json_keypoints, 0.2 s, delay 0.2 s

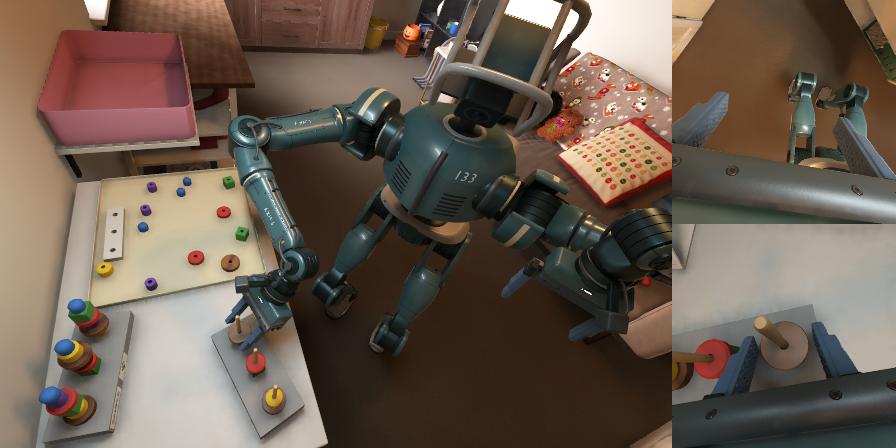R 583 -147 75, 61 -21 -77, -32 -95 0, 57. L 300 292 320, 0 0 -100, 0 -100 0, 110. Base. Camera 753 79 778, -60 -26 -76, -57 80 17
{"right": {"points": [510.3, -122.1, 167.4, 595.3, -110.7, 75.2, 570.8, -183.5, 75.6]}, "left": {"points": [299.5, 292.5, 440.0, 299.6, 227.5, 320.0, 299.5, 357.5, 320.0]}, "base": [0.0, 0.0, 0.000]}

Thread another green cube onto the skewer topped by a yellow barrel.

{"right": {"points": [497.3, -117.7, 214.0, 582.3, -106.3, 121.7, 557.9, -179.0, 122.1]}, "left": {"points": [299.6, 292.8, 440.0, 299.6, 227.7, 320.0, 299.6, 357.7, 320.0]}, "base": [-0.1, 0.1, 0.000]}
